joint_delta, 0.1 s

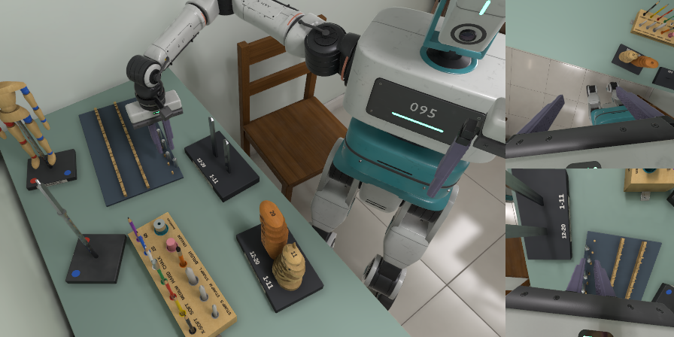R joints 71 105 -82 103 -88 79 -59, 287 -577 70, 0 0 -100, 84 -54 0, 21. L joints 152 29 -111 93 143 -100 59, 349 128 418, 0 0 -100, 0 -100 0, 128. Torso joints 358. Base. Camera 761 -12 884, -52 -31 -80, -51 86 0

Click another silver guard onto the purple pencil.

R498497498499497498505500 B500500500
